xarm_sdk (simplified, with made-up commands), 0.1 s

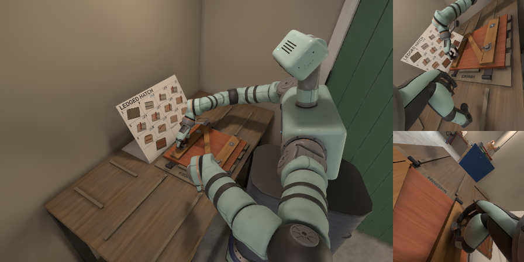R 529 11 50, 0 -1 -100, 41 91 -1, 5, tips 10 27 90, 16 50 90, 6 38 53. L 392 253 122, 0 0 -100, -64 77 0, 27, tips 13 -12 91, 13 -67 91, 6 -37 62. Base. Camera 250 709 713, 23 -76 -60, -95 -30 1
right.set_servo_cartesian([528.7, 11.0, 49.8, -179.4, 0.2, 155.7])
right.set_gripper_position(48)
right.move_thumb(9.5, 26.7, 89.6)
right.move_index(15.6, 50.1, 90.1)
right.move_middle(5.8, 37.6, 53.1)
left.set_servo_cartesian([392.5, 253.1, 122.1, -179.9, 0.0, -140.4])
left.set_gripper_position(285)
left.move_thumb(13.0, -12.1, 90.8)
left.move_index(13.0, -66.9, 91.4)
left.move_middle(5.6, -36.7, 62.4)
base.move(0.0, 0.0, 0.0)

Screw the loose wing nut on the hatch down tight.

right.set_servo_cartesian([531.0, 9.6, 47.3, -180.0, 0.0, 138.7])
right.set_gripper_position(0)
right.move_thumb(17.7, 42.6, 80.6)
right.move_index(18.5, 35.9, 81.2)
right.move_middle(5.8, 37.1, 53.7)
left.set_servo_cartesian([393.5, 253.2, 121.7, -180.0, 0.0, -140.3])
left.move_thumb(13.8, -12.2, 91.0)
left.move_index(13.4, -67.4, 91.1)
left.move_middle(5.6, -36.7, 62.5)
base.move(0.0, -0.1, 0.0)
